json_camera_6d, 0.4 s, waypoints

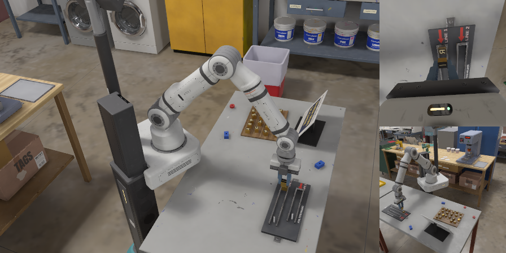R 385 223 1561, 9 79 61, 91 18 -38, 21. Base. Camera 1244, -9 -79 -61
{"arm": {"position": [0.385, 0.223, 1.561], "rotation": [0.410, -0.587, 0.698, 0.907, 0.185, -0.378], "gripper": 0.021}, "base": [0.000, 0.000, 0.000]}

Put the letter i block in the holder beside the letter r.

{"arm": {"position": [0.387, 0.245, 1.575], "rotation": [0.410, -0.586, 0.699, 0.907, 0.183, -0.379], "gripper": 0.011}, "base": [0.000, 0.000, 0.000]}
